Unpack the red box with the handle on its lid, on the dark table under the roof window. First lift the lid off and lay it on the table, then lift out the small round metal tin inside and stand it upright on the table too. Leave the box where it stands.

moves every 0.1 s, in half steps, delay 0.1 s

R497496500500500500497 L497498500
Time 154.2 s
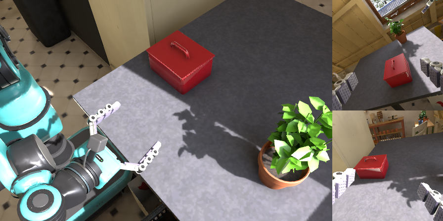C555 R476630331551530580569541441116e404541335 L423611482577521440436533430116e334533457

R497498509497498497500
R499500521491494494492
R500502542484490490500
R503502559477486486495 L496496501
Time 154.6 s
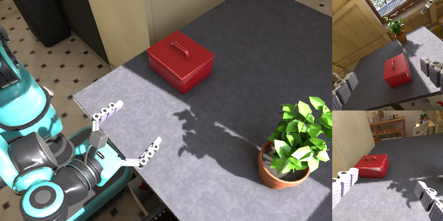C555 R476631334550531581571538441108e404541336 L423612482577521440436533430116e334533457

R503504571473482482500
R503504576470480479494
R503506576469478478500
R505506575469478478496
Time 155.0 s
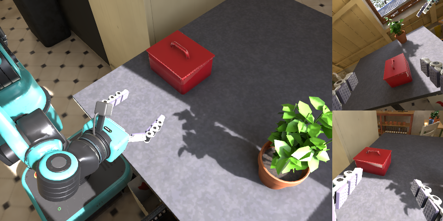C555 R478632346545539580581520445097e403537344 L423611482577521440436533430116e334533457

R503506574467478479500
R505504572467480479495
R503504571469480478500
R505504569469480478495
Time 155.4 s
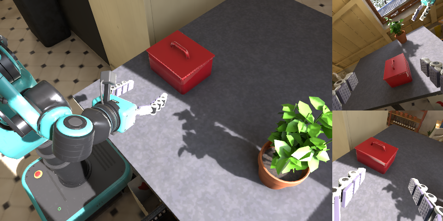C555 R479634360540550577589498454087e399534354 L423611482577521440436533430116e334533457

R503504568469480478500
R503504568469480478496
R503504568469478478500
R503504568469478478495
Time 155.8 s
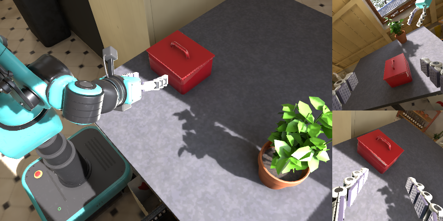C555 R480635372538559571593479469078e393532362 L423611482577521440436533430116e334533457

R505504566469480478500
R503504565469480478496
R505504566469480478500
R506504565469480478495
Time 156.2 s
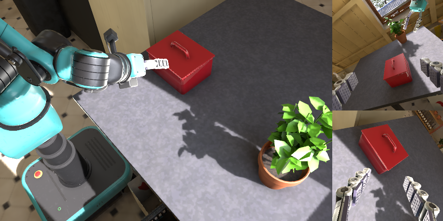C555 R482637384537568564592462487068e385530368 L423611482577521440436533430116e333533457

R506504568470480479500
R506504568469478478495
R508506569469478478500
R508506569469480478495
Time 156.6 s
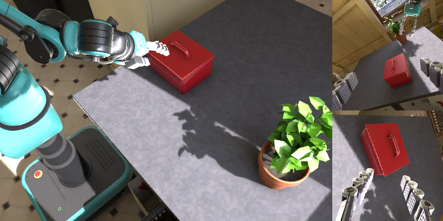C555 R483638396539574554586450508058e379530370 L423611482577521440436533430116e333533457

R510508572470480479500
R510510575470480479494
R515516579469478478500
R516520583469478478496
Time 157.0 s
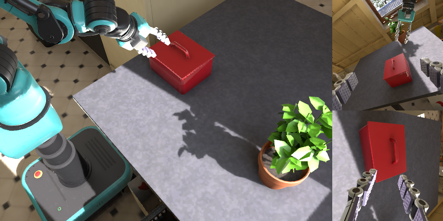C555 R485640410542579544577443529046e377530370 L423611482577521440436533430116e333533457

R522528583470480479500
R527536583474482480500
R529540571480486486500
R526538551489490492500
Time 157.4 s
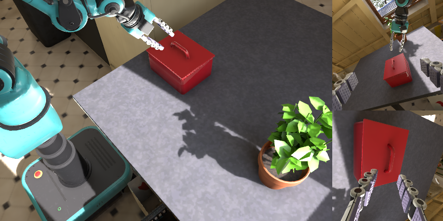C555 R490646425548581535564441549042e387531373 L423611482577521440436533430116e333533457

R516526527
R507512510499498499500
R499502501
hold
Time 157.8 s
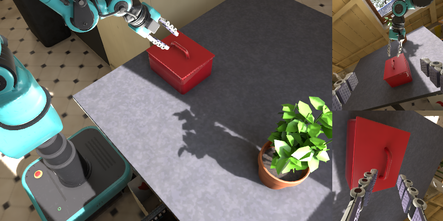C555 R493651430549581533561441553042e396532378 L423611482577521440436533430116e333533457

hold
hold
hold
hold
R497492497
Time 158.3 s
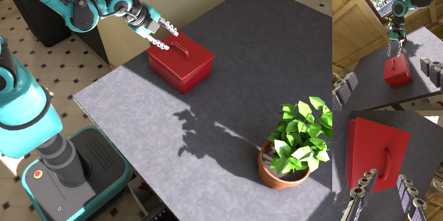C555 R493651430549581533561441553042e397532378 L423611482577521439436533430116e333533457

hold
hold
hold
R500500500500500500497
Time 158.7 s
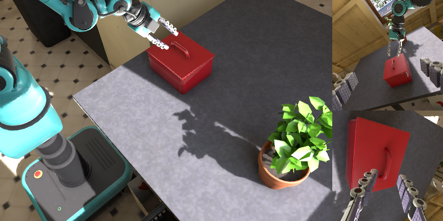C555 R493651430549581533561441553042e396532378 L423611482577521439436533430116e333533457

R506510503
R514522508
R523536514500500500497 L499498499
R530546518500500500492
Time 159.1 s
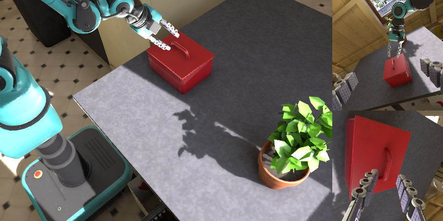C555 R494653430549581533561441553039e399533379 L423611482577521440436533430116e333533457

R528546520
R524538515500500500493
R517528511
R510520507
